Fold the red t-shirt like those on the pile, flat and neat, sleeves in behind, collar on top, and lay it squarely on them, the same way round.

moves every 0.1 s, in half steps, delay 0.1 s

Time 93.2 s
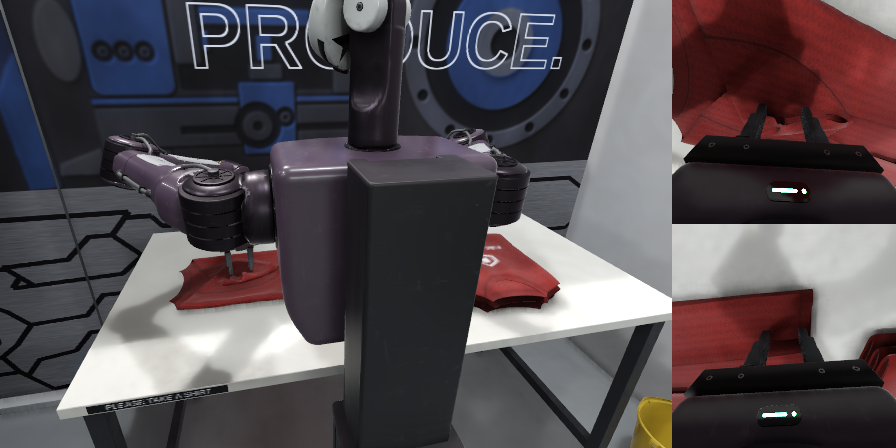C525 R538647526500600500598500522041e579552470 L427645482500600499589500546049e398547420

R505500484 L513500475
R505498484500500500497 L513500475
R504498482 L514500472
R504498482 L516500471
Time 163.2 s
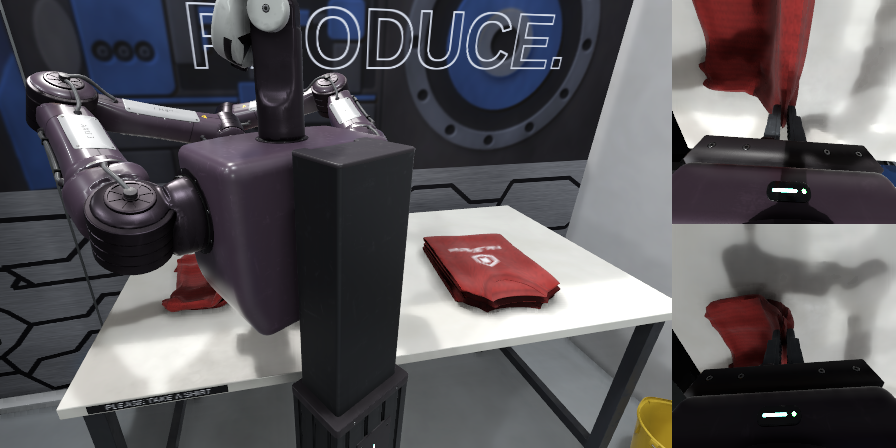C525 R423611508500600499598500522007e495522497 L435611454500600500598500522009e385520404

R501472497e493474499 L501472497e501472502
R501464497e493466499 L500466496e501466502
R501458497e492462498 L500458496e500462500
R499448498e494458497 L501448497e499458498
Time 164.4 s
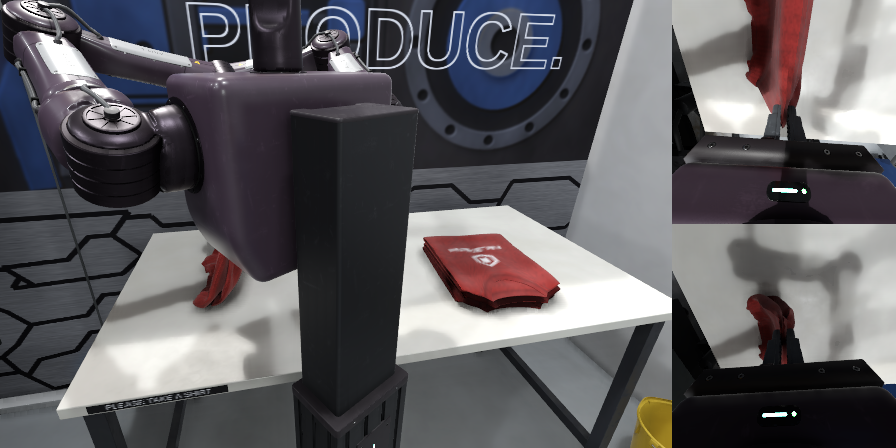C525 R423585509500600499598500522007e495498497 L435584454500600500598500522009e385495404

R500458496e493462499 L501460497e501462502
R501456497e493460499 L501456497e500460500
R501458497e493462499 L500458496e500462500
R501458497e493462499 L500458496e500462500
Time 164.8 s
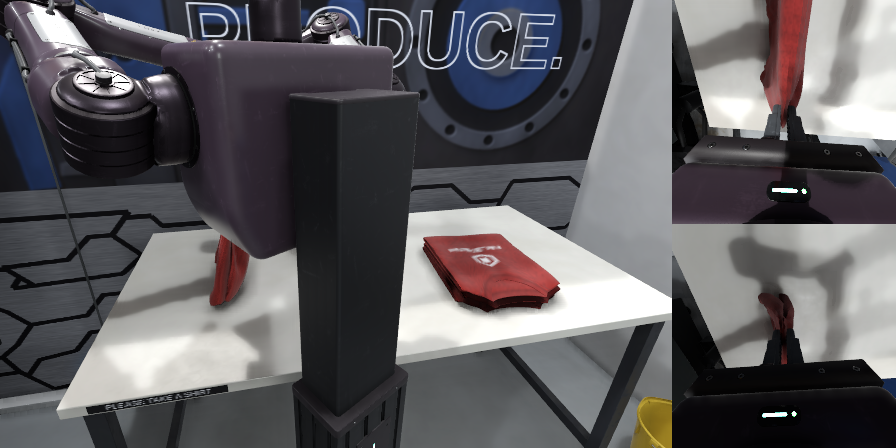C525 R423576508500600499598500522007e495489497 L435575455500600500598500522009e385486404

R501458497e493462499 L500458496e501462502
R501456497e493460499 L501458497e501460502
R501458497e493462499 L501460497e501460502
R501458497e493462499 L500458496e501462502
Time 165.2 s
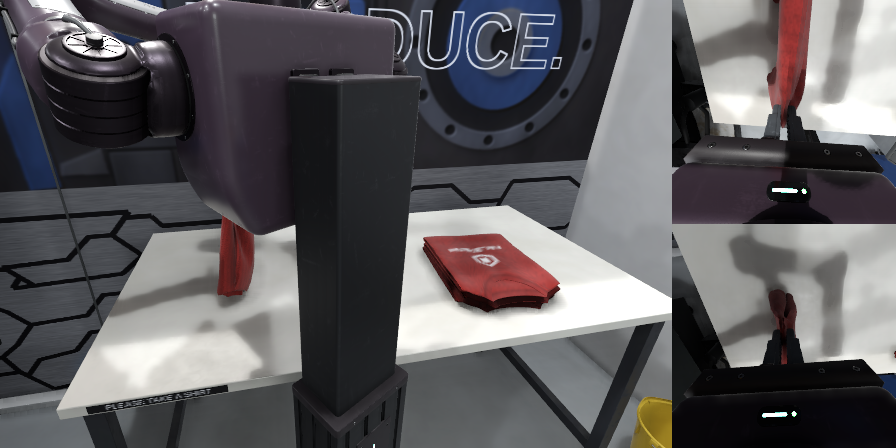C525 R423567509500600499598500522007e495480497 L435566455500600500598500522009e385477404

R500458496e493462499 L500458496e498462501
R500456496e492460498 L500456496e501460502
R501458497e492460498 L500456496e501460502
R501460497e493462499 L501460497e501462502
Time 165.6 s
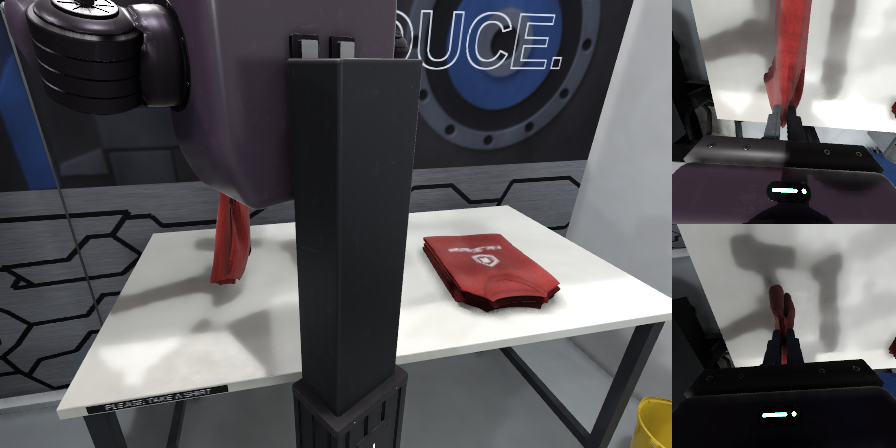C525 R423558509500600499598500522007e495471497 L435557455500600500598500522009e385468404

R500466496e491466500 L501468497e500466504
R500474496e491474500 L500476496e500472504
R501486497e493486499 L500484496e499484503
hold
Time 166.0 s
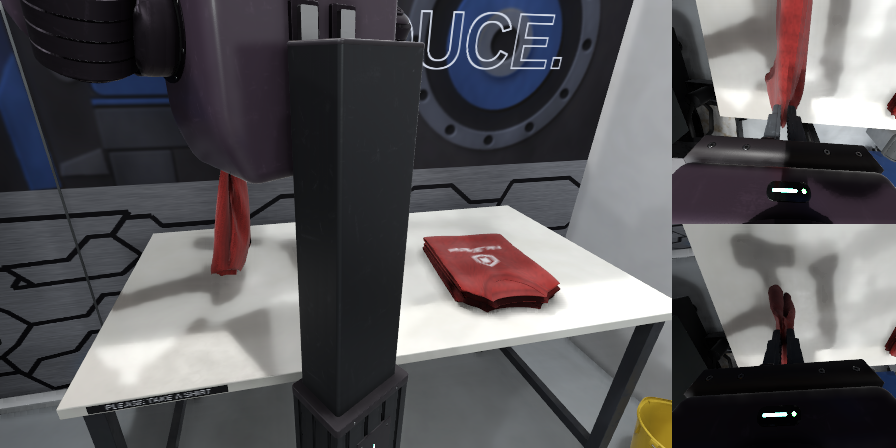C525 R423551508500600499598500522007e495463497 L435551455500600500598500522009e385460404

L501498497
hold
hold
hold
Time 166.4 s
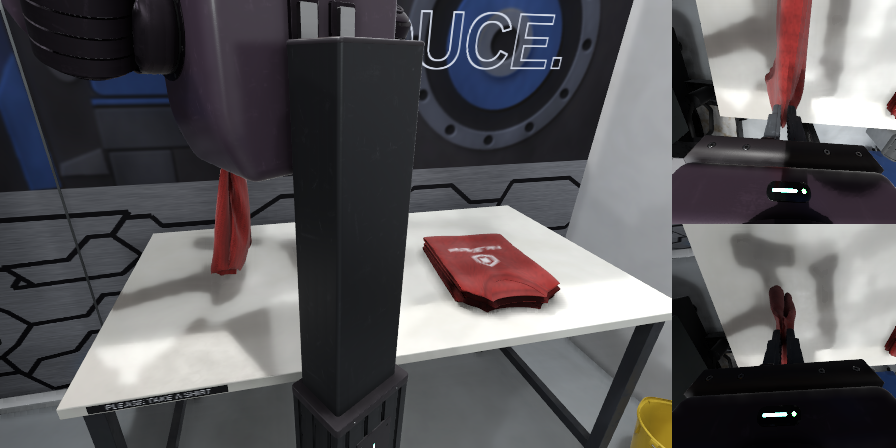C525 R423552509500600499598500522007e495462497 L435551455500600500598500522009e385460405

hold
hold
hold
hold
hold
